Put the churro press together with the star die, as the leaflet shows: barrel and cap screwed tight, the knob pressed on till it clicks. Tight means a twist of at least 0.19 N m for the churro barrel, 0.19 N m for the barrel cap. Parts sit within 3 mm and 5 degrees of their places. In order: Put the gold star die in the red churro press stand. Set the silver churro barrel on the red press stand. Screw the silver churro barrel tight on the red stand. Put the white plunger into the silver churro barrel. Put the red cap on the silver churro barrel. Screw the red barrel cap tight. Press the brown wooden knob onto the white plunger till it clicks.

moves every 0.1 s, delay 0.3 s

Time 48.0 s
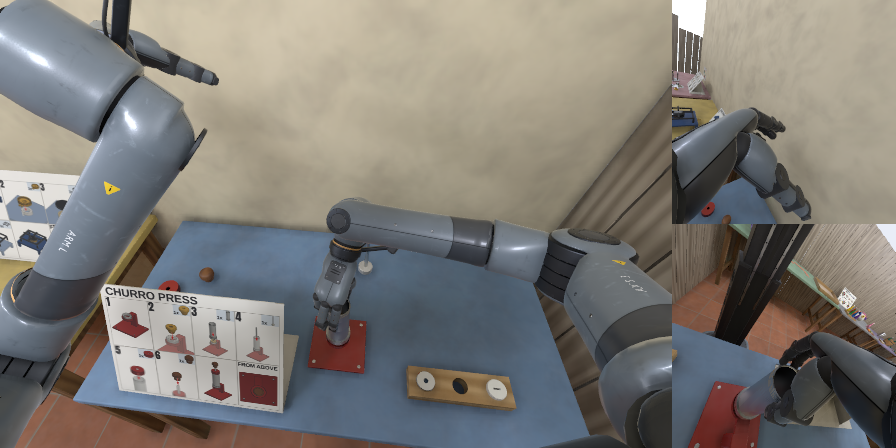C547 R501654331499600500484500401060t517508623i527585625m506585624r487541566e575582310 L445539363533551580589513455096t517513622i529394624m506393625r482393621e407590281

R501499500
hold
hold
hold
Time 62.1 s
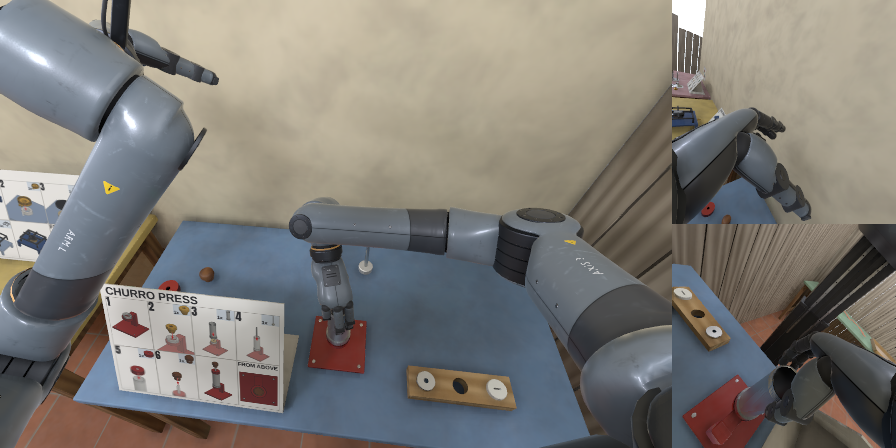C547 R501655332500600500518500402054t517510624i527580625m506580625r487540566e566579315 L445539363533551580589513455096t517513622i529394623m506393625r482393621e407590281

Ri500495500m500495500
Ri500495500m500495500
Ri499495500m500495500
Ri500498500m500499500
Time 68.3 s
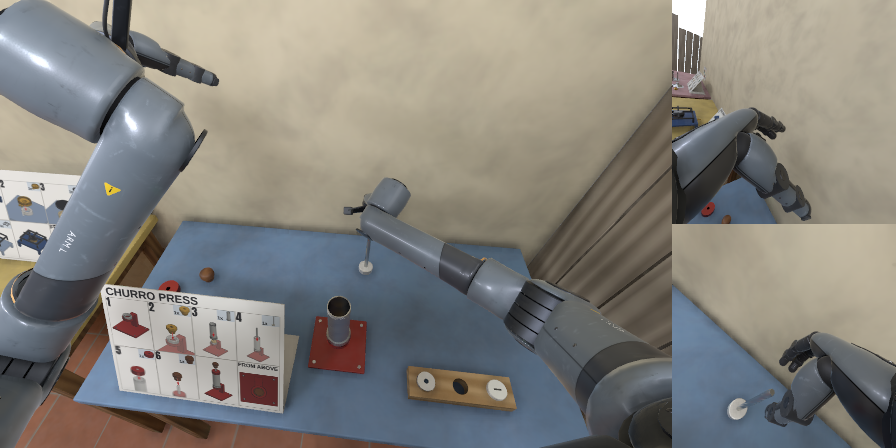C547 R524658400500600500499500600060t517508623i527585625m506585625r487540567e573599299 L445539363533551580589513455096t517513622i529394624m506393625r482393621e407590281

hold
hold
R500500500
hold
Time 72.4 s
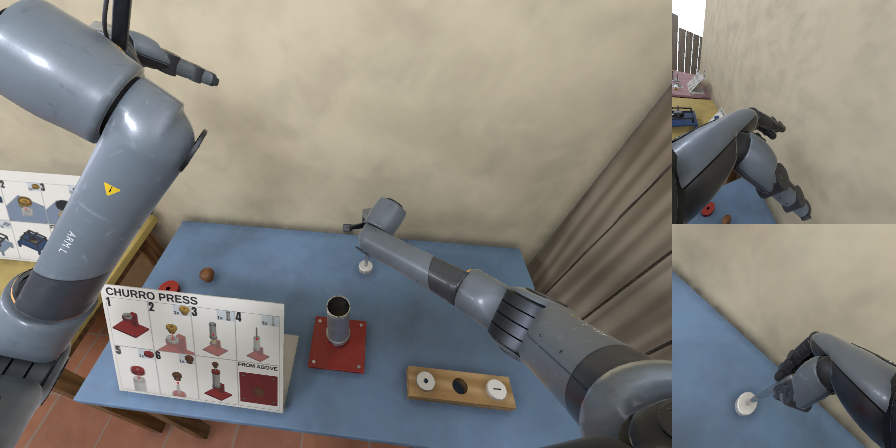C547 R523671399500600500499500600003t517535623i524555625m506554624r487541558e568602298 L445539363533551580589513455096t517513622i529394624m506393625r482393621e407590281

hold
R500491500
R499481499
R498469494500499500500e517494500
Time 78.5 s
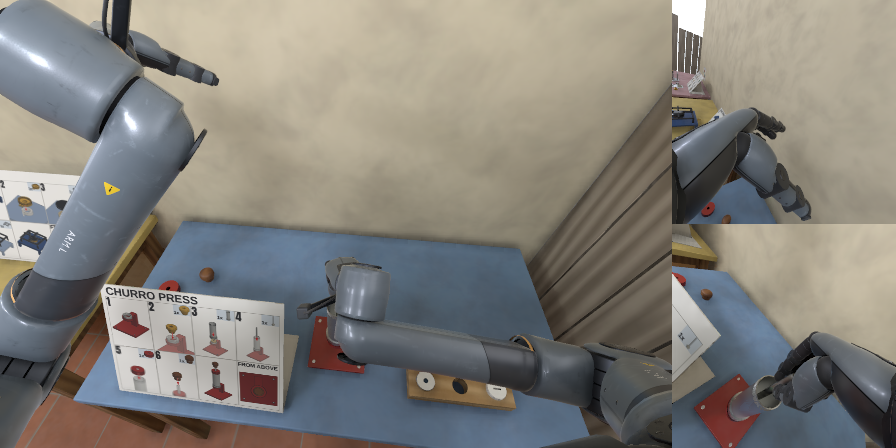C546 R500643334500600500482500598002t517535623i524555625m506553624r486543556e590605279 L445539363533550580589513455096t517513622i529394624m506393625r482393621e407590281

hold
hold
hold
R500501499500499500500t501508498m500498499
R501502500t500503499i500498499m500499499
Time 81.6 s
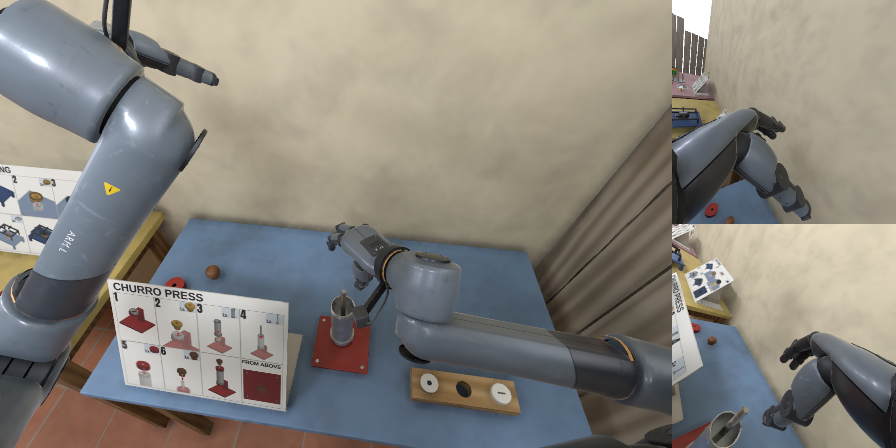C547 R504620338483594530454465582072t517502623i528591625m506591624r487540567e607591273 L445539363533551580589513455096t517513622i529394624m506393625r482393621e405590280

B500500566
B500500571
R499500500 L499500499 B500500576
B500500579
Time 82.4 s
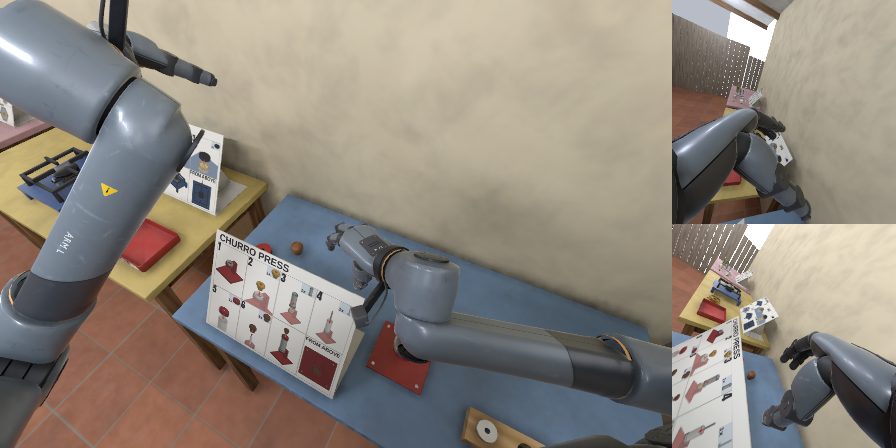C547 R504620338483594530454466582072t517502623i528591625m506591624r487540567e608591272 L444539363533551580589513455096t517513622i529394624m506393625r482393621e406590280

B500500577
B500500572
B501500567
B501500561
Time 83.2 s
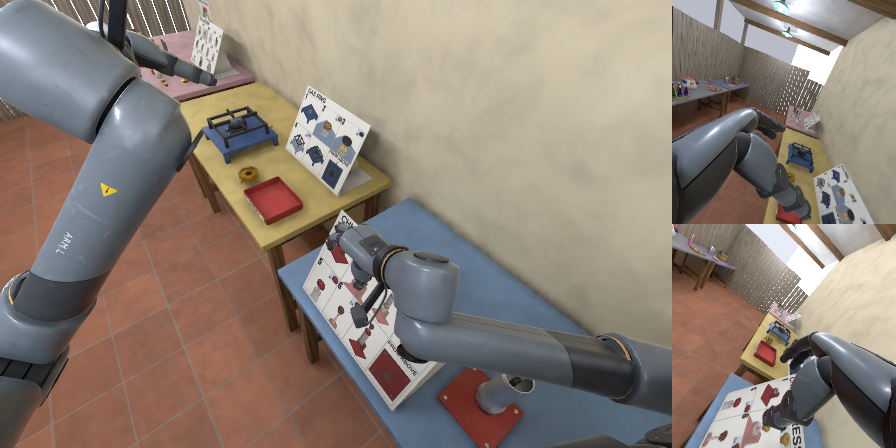C547 R504620338483594530454466582072t517502623i528591625m506591624r487540567e608591274 L444539363533551580589513455096t517513622i529394623m506393625r482393621e406590279

R502500500 L502500501 B500500516
L502500501
L502500501 B507500501
B518500499
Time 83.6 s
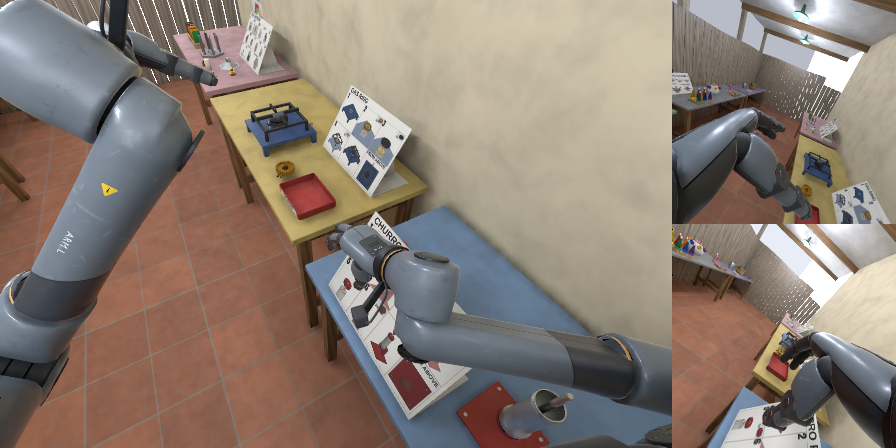C547 R504619338483594530454466582072t517502623i528591625m506591624r487540567e609591272 L444539363533550580589513455096t517513622i529394623m506393625r482393621e407590281

B531500500
R499503506 B543500500
B552500501
B558500501
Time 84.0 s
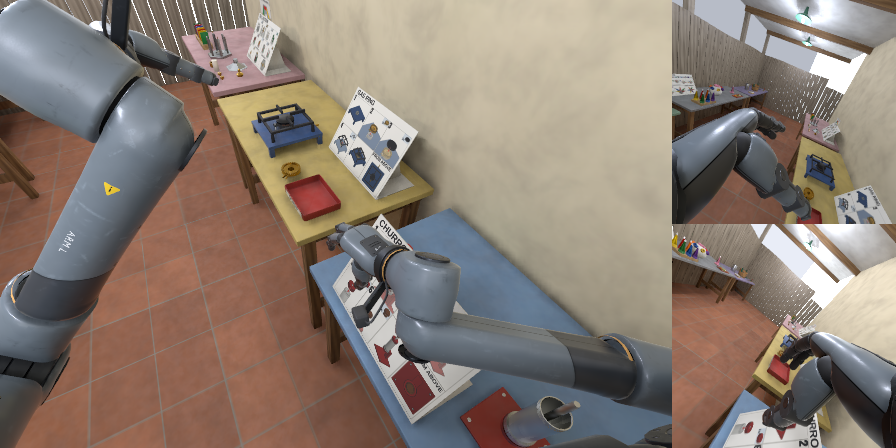C546 R504619339483594531454465582072t517502623i528591625m506591624r487540567e608591276 L444538363533550580589513455096t517513622i529394623m506393625r482393621e406591285

R500501502 B560500501
B560500501
B556500501
B549500501
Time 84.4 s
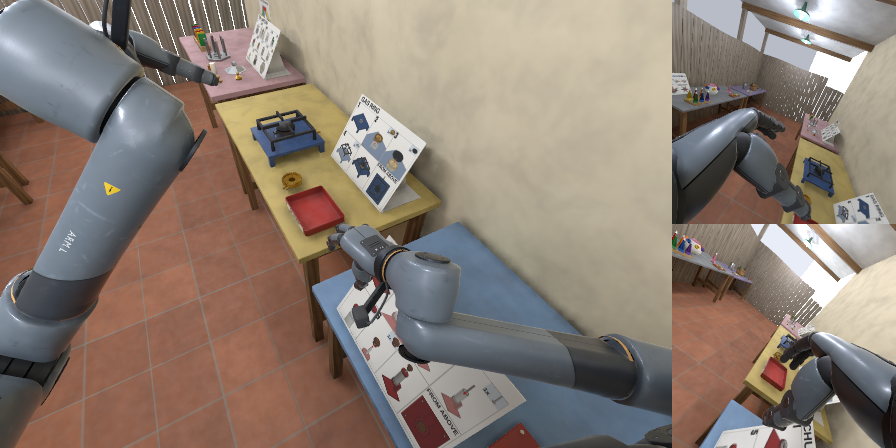C547 R505620338483594530454466582072t517502623i528591625m506591624r487540567e608591274 L445539363533551580589513455096t517513622i529394623m506393625r482393621e406590284

B540500501
B529500500
B515500500
hold
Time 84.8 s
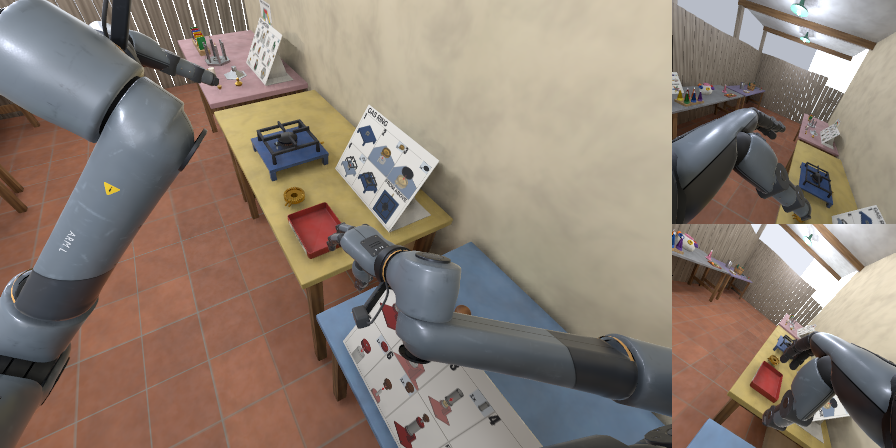C547 R505620338483594530454466582072t517502623i528591625m506591624r487540567e609591272 L445539363533551580589513455096t517513622i529394623m506393625r482393621e407590282

hold
hold
hold
hold
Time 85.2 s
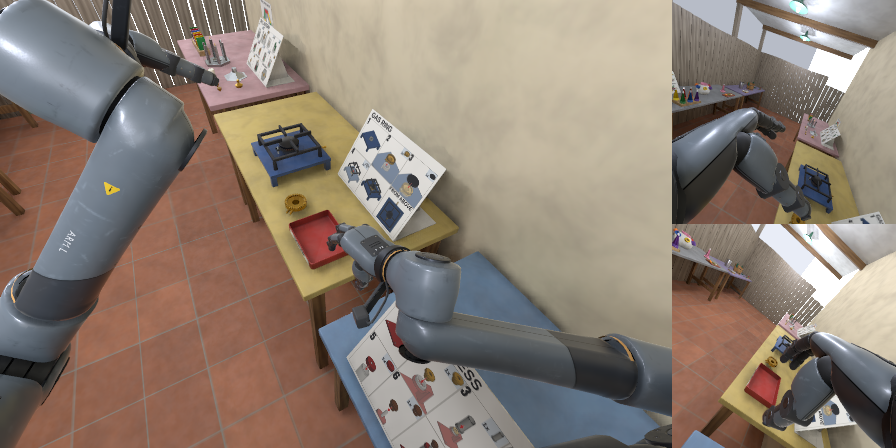C547 R505620338483594530454466582072t517502624i528591625m506591624r487540567e609591271 L445539363533551580589513455096t517513622i529394623m506393625r482393621e407590281

hold
hold
hold
hold
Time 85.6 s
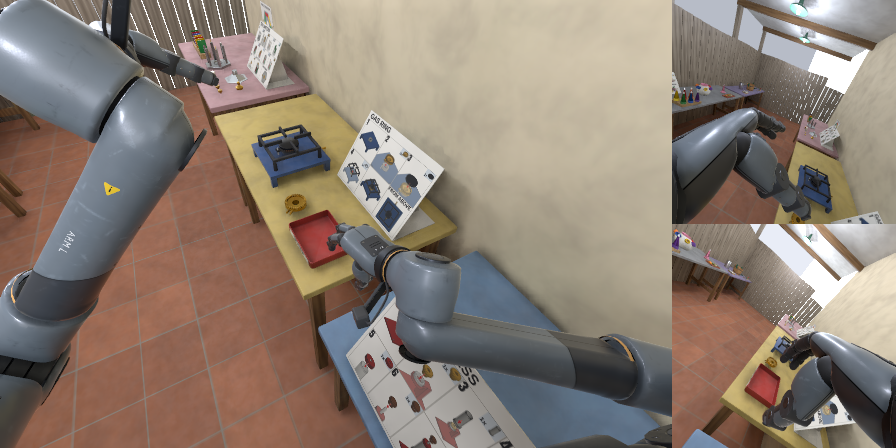C547 R505620338483594530454466582072t517502624i528591625m506591624r487540567e609591271 L445539363533551580589513455096t517513622i529394623m506393625r482393621e407590280

R507499510
R515500524500499499500
R525502535501498498500
R535504540503498497500
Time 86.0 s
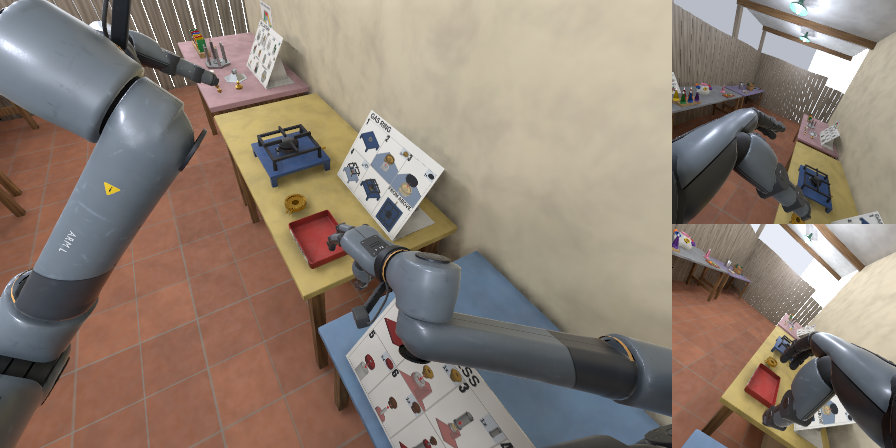C546 R505619338483594530454465582072t517502624i528591625m506591624r487540567e609590272 L445539363533550580589513455096t517513622i529394623m506393625r482393621e407590282

R543508537504498495500
R548513532505498493500e514475493
R550519525505498492500e512479490
R551524520504498492500
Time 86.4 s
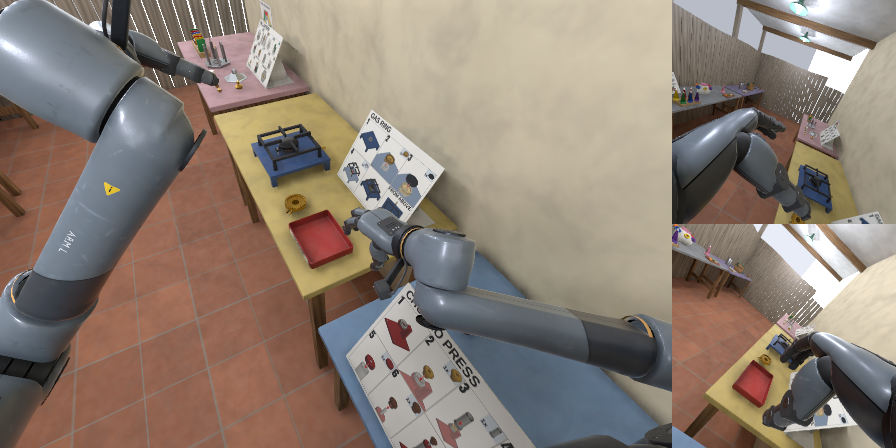C547 R517621353486594532451465580072t517502624i528591625m506591624r487540567e615580271 L445539363533551580589513455096t517513622i529394623m506393625r482393621e407590281

R550531514502497493500
R548537509501497494500
R544542504500497494500
R540547499499497495500
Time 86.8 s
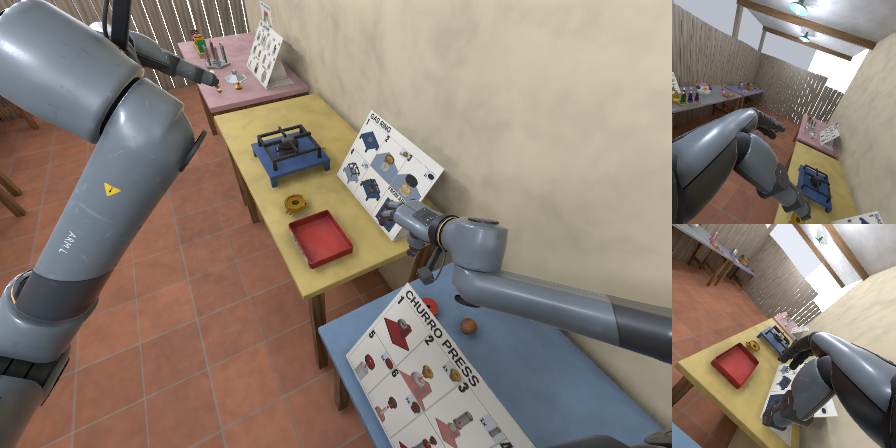C547 R539630364496593537444467576072t517502624i528591625m506591624r487540567e619573267 L445539363533550580589513455096t517513622i529394623m506393625r482393621e407591281

R534550497494497496500
R528552497489497497500
R520548499486497498500
R513544499484497500500
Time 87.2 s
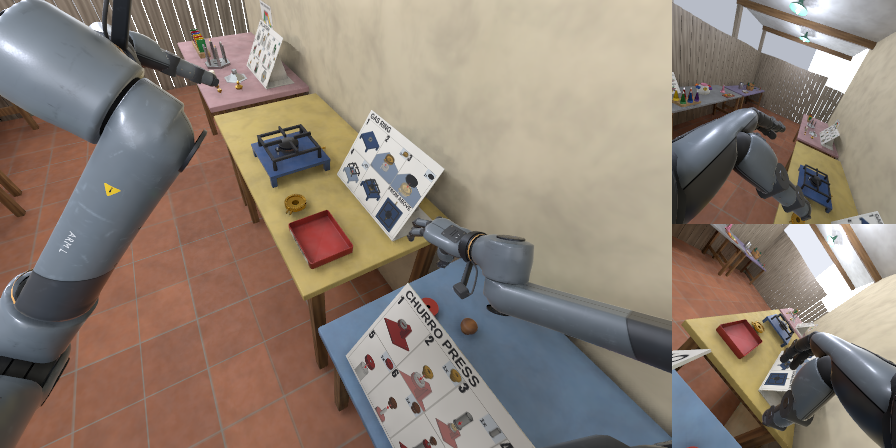C547 R558649365501593536438472574072t517502624i528591625m506591624r487540567e619577263 L445539363533551580589513455096t517513622i529394623m506393625r482393621e407590281

R511542500484498501500
R510547500485498501500
R507547499487498500500
R504538499
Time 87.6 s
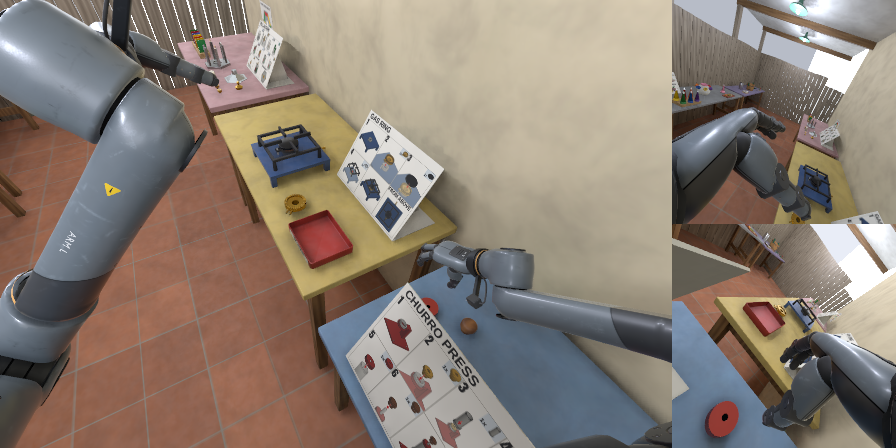C547 R566670363501599516434489574072t517502624i528591625m506591624r487540567e615572278 L445539363533551580589513455096t517513622i529394623m506393625r482393621e407590281

R501527498497500500500
R500515496
R500503499
hold
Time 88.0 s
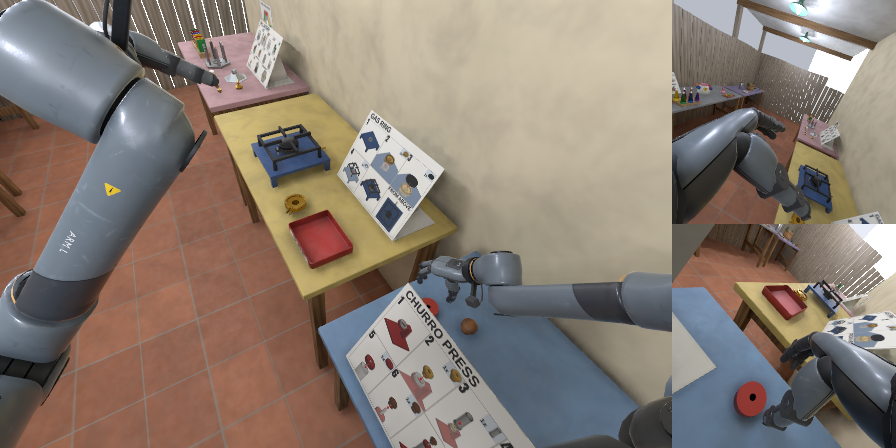C547 R568688363500600501433499574072t517502624i528591625m506591624r487540567e607576289 L445539363533551580589513455096t517513622i529394623m506393625r482393621e407590281

R500500500
R500502500 L500502500
R500507500e500506501 L500507500e500507501
R500514500e501514501 L500514500e500515501
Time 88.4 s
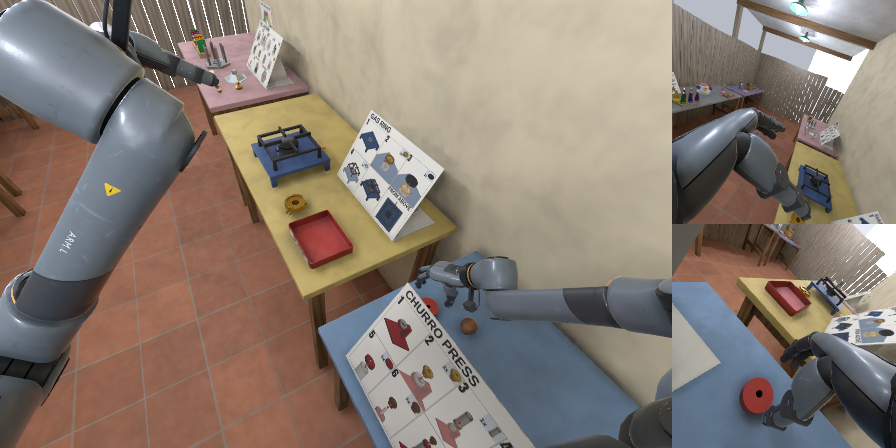C547 R568690363499600500433499574072t517502624i528591625m506591624r487540567e606577290 L445539363533550580589513455096t517513622i529394623m506393625r482393621e407590281

R500519500e501520500 L500519500e500520501
R500519500e500520500 L500519501e500520501
R500516500e500516500 L500516500e500516501
R500508500e500508500 L500508500e500509500
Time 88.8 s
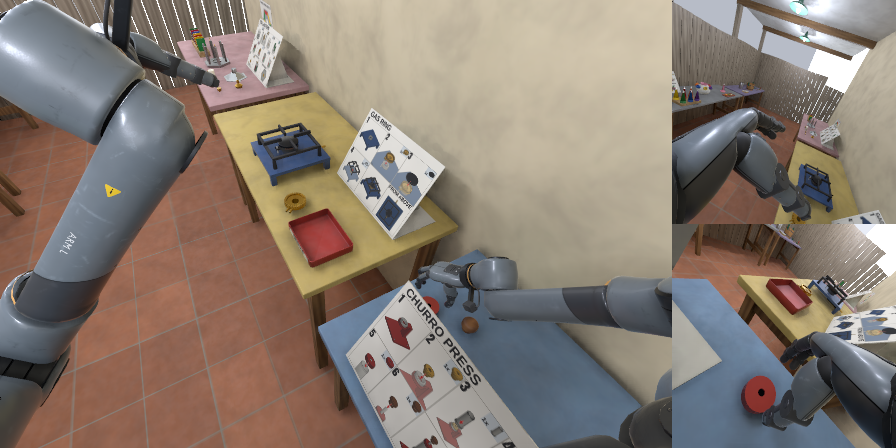C547 R568690363500600500433499574072t517502624i528591625m506591624r487540567e606577290 L445539363533551580589513455096t517513622i529394623m506393625r482393621e407590281

Re500502500
hold
hold
hold
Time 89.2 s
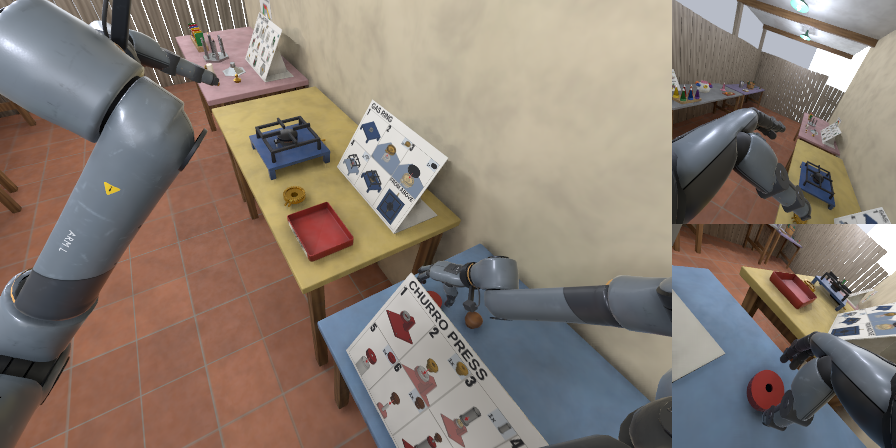C547 R568690363500600500433499574072t517502624i528591625m506591624r487540567e606577290 L445539363533550580589513455096t517513622i529394623m506393625r482393621e407590281

R497508498
R495516496
R496519497
R499517499
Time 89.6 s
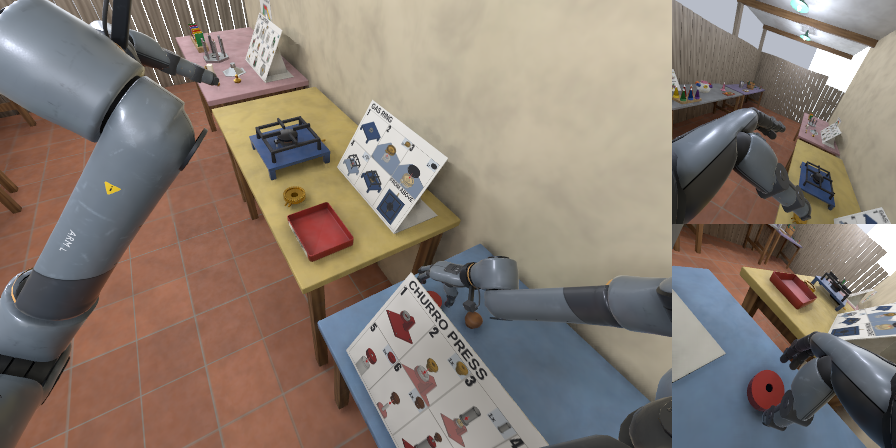C547 R568690363500600501433499574072t517502624i528591625m506591624r487540567e606578290 L445539363533551580589513455096t517513622i529394623m506393625r482393621e407590281

R499510500
R500504499
hold
hold
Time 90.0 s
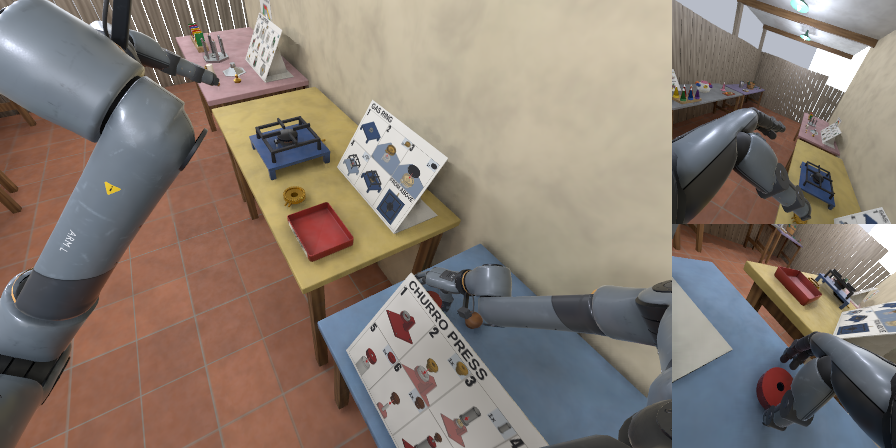C547 R567698362499600500433499574072t517502624i528591625m506591624r487540567e603584289 L445539363533551580589513455096t517513622i529394623m506393625r482393621e407590281

R500500500t500503500i500497500m500497500
Rt500505500i500495500m500495500
Rt500505500m500495500
Rt500505500i500495500m500495500
Rt500505500i500495500m500495500
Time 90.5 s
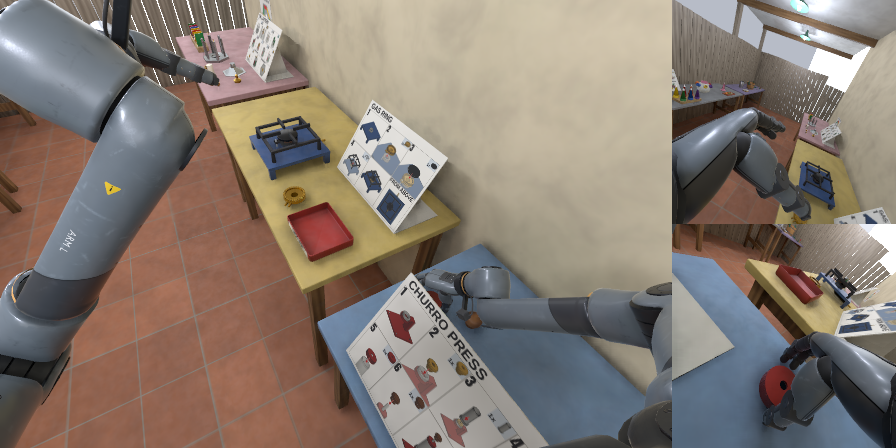C547 R567698362499600500433499574067t517505624i527588625m506588624r487540567e603584289 L445539363533551580589513455096t517513622i529394623m506393625r482393621e407590281

Rt500505500i500495500m500495500
Rt500505500i500495500m500495500
Rt500499500i500495500m500500501
Rt501510500m500496500r500500499
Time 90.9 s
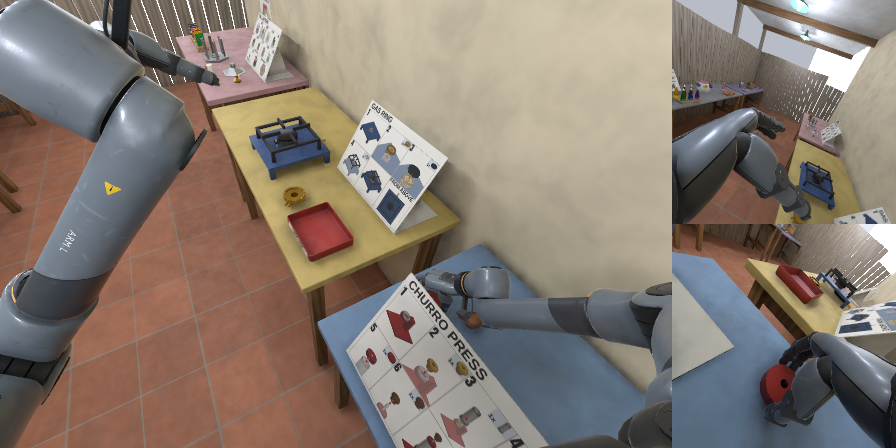C547 R567698362499600500433499574056t517510623i527582625m506582624r487540567e603584289 L445539363533551580589513455096t517513622i529394623m506393625r482393621e407590281

Rt501522498i499492499m500491498r500500497
Rt502532494i499487498m500486496
Rt502529494r500500497
Rt503530494i499484498m500484496r500500497
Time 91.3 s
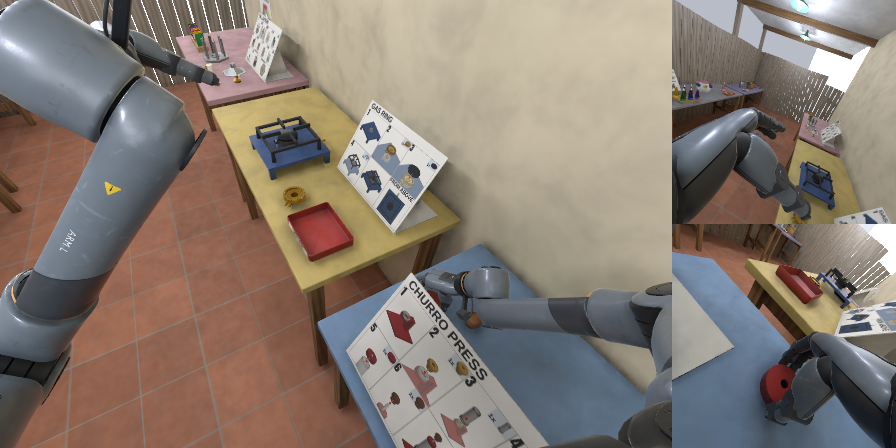C547 R567698362499600500433499574053t517511624i527581625m506581625r487541565e603584289 L445539363533551580589513455096t517513622i529394623m506393625r482393621e407590281

Rr500500497
Rr500500497
R500499500
R500495500i499485498r500501497e500495500 L500495499e500495500
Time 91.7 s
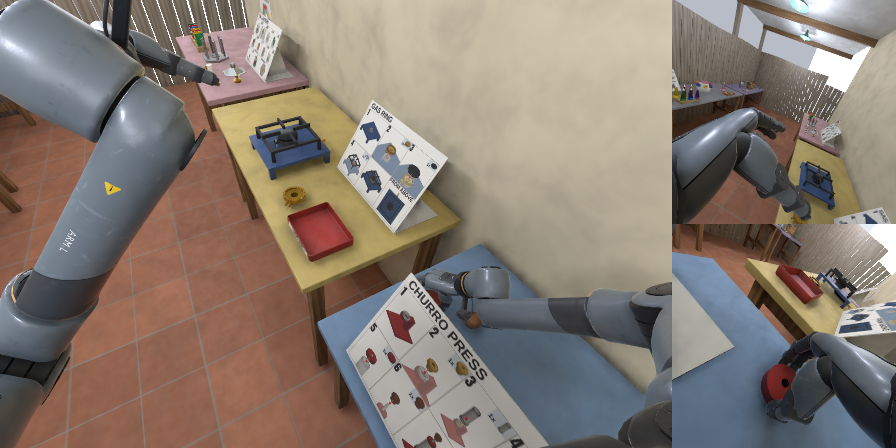C547 R567698362499600500433499574052t516512624i527580625m506581625r487541561e603584289 L445539363533551580589513455096t517513622i529394623m506393625r482393621e407590281

R500487500e500487500 L500487499e500487500
R500479500e500480500 L500479499e500480500
R500474499r500501499e502475500 L499474499e501476502
R500473499e503474500 L499473499e501476503
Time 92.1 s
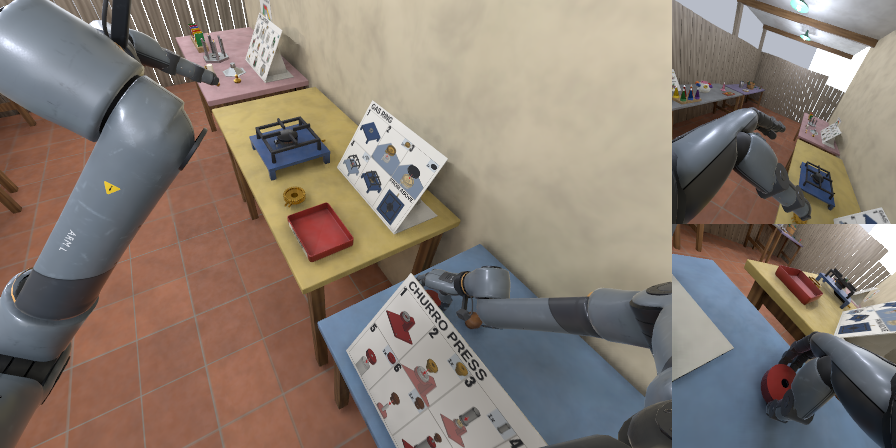C547 R567698362499600500433499574052t516512624i527580625m506581625r487541558e603584289 L445539363533551580589513455096t517513622i529394623m506393625r482393621e407590281

R500477500e501478500 L500477500e500478501
R500478500e500479500 L500479500e500479500
R500481500e499480501 L500482500e499480498
R499487500e496486501 L500487500e499485496
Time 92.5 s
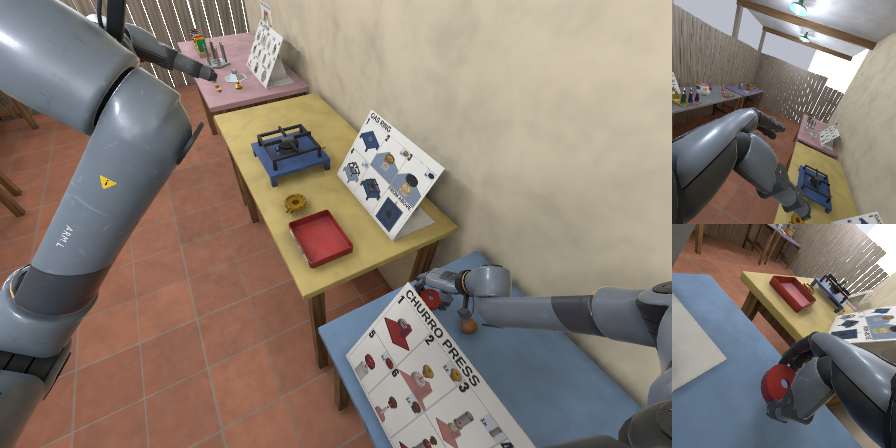C547 R567696362500600501433499574052t516512624i527580625m506581625r486542557e603583289 L445537363533551580589513455096t517513622i529394623m506393625r482393621e407589282

Re496495500
hold
hold
hold
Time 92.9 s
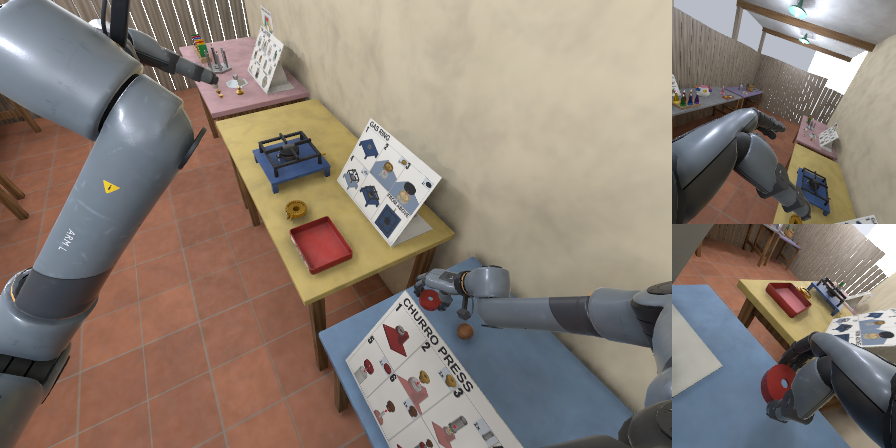C546 R567698362499600500433499574052t516512624i527580625m506581625r486542557e602584289 L445539363533550580589513455096t517513622i529394623m506393625r482393621e407591281

hold
R500485500500496500500
R499469500500492500500
R498455500500488500500
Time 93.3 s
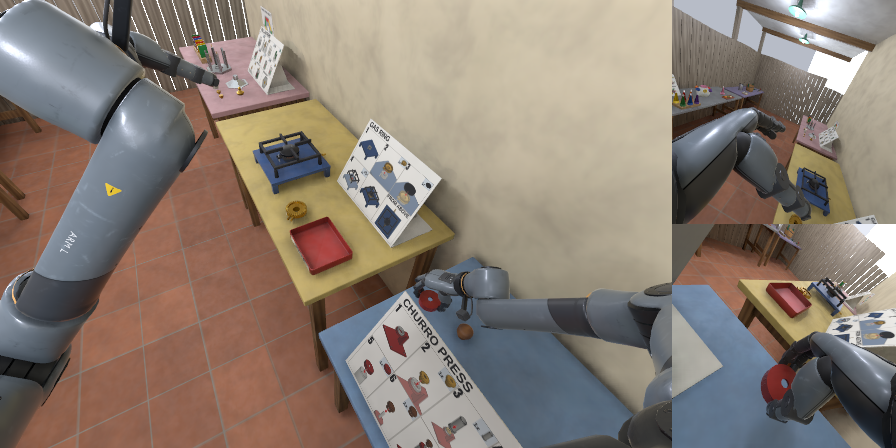C547 R567698361499600500432499574052t516512624i527580625m506581625r486542557e602584289 L445539363533551580589513455096t517513622i529394623m506393625r482393621e407591281

R496447498500484500500
R495440498500479500500
R492438497499476500500
R489437495498473500500
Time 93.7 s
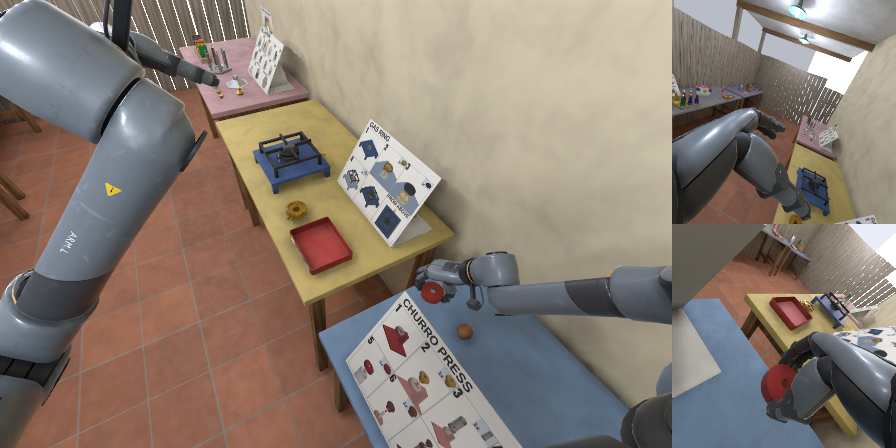C547 R566681362500600501421499562052t516512624i527580625m506581625r486542557e607567293 L445539363533550580589513455096t517513622i529394623m506393625r482393621e407591281

R486438493498471500500
R483441492498470500500e498468500
R479445490498470500500e500479497
R474449488499470500500t504530494r500501499
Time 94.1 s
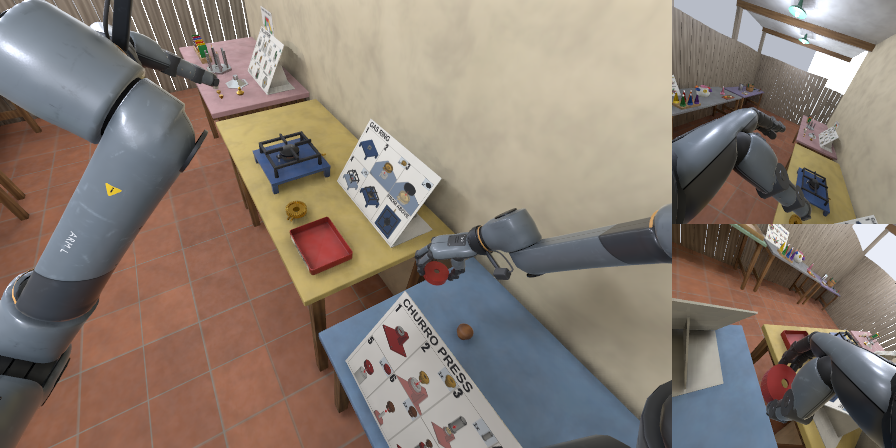C547 R561655360500600501404499527052t516512624i527580625m506581625r486542557e607545297 L445539363533550580589513455096t517513622i529394623m506393625r482393621e407591281

R468452487499469500500
R461459484499469500500
R454466481499469500500
R448475479499470499500
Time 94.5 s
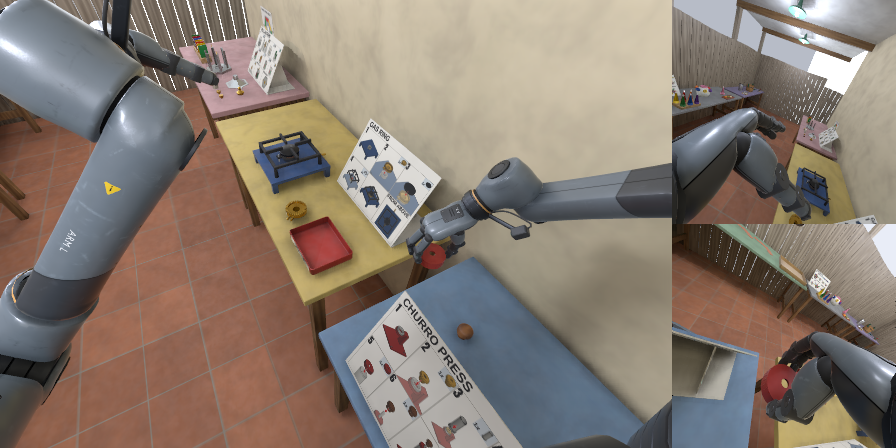C547 R550633355499600501401500483052t517512624i527580625m506581625r486543556e605536297 L445539363533551580589513455096t517513622i529394623m506393625r482393621e407590281

R443484477499470499500
R442494476499472500500e463497528
R442502475499474500500
R444509476499478500500
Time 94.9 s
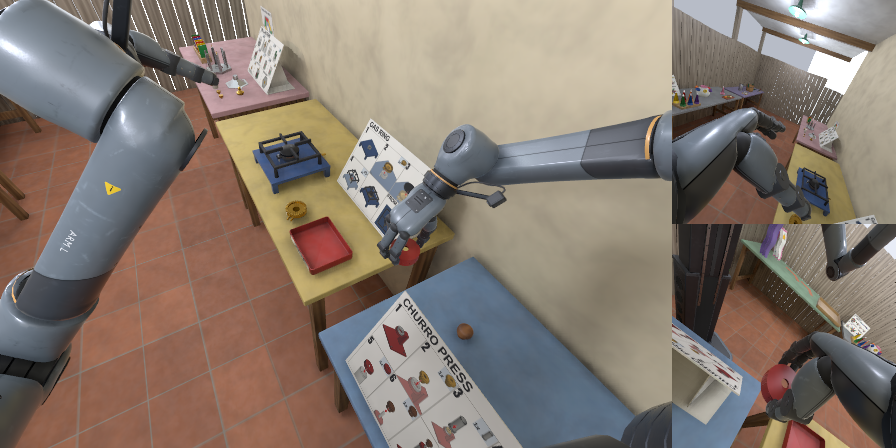C547 R529622346500600501418500442052t517512624i527580625m506581625r486543556e596532306 L445539363533551580589513455096t517513622i529394623m506393625r482393621e407590281

R448514478500481501500
R461514482500487501500
R474511488500492500500
R487506494
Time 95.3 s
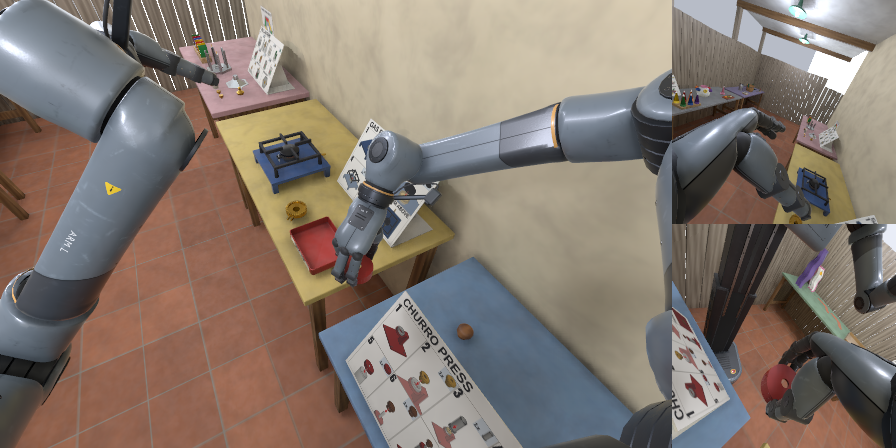C547 R506625336500600500443500418052t517512624i527580625m506581625r486543556e578535317 L445539363533551580589513455096t517513622i529394623m506393625r482393621e407590281

R497501498500499501500
R501499500
hold
hold
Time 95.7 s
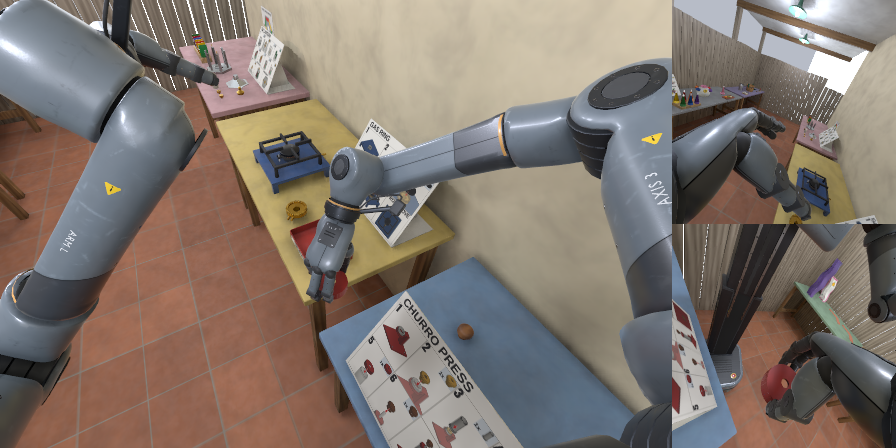C547 R498628333500600500449500414052t517512624i527580625m506581625r486543556e572537319 L445539363533551580589513455096t517513622i529394623m506393625r482393621e407590281

B500500496
B500500490
B500500481
B500500473
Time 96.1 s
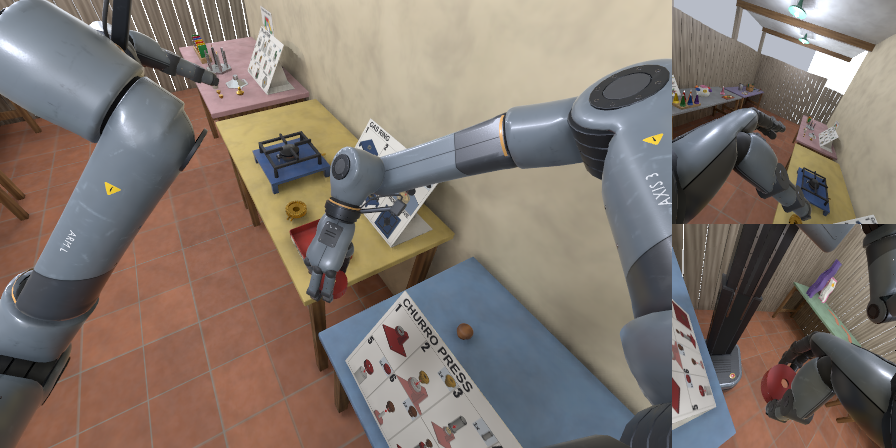C547 R498628333500600500449499414052t517512624i527580625m506581625r486543556e572537319 L445539363533551580589513455096t517513622i529394623m506393625r482393621e407590281

B500500466
R503500500 L503499500 B500500460
L502500500 B500500454
L501500500 B500500447
